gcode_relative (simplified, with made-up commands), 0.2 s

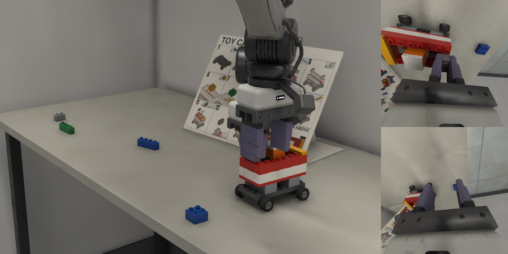R 332 -254 189, 0 0 -100, -69 -72 0, 48. L 292 -85 116, 0 0 -100, -69 -72 0, 15. Base. Camera 404 -1137 488, -21 93 -29, 97 22 0

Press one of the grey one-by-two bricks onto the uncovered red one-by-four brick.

T2 G91 G1 X-0.9 Y-0.2 Z0.9 A0.0 B0.0 C0.0 S0.2
